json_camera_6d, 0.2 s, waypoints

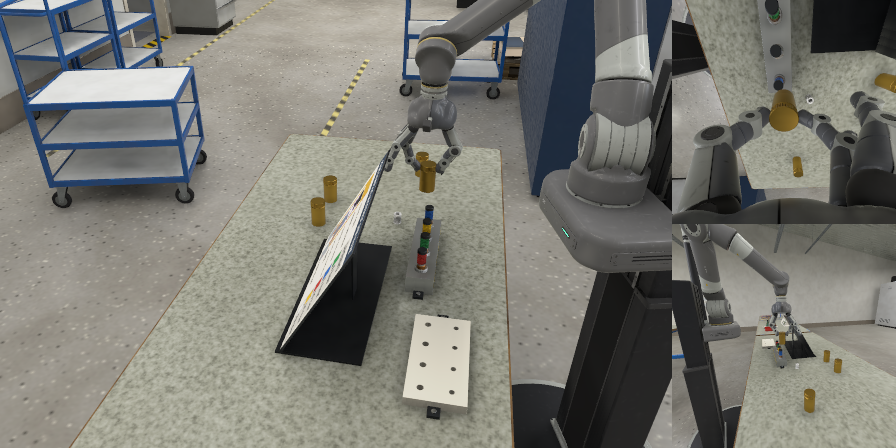R 227 -147 1423, 2 84 54, -95 -15 28, 34, tips 0 -30 176, 30 95 176, 0 27 178, -30 101 174. Base. Camera 854, -2 -84 -54
{"arm": {"position": [0.227, -0.147, 1.423], "rotation": [-0.316, 0.515, -0.797, -0.949, -0.154, 0.276], "gripper": 0.034, "thumb": [0.000, -0.030, 0.176], "index": [0.030, 0.095, 0.176], "middle": [0.000, 0.027, 0.178], "ring": [-0.030, 0.101, 0.174]}, "base": [0.000, 0.000, 0.000]}

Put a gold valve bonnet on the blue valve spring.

{"arm": {"position": [0.235, -0.137, 1.422], "rotation": [-0.224, 0.528, -0.819, -0.974, -0.104, 0.199], "gripper": 0.019, "thumb": [0.000, -0.016, 0.171], "index": [0.030, 0.094, 0.176], "middle": [0.000, 0.006, 0.170], "ring": [-0.030, 0.100, 0.174]}, "base": [0.000, 0.000, 0.000]}
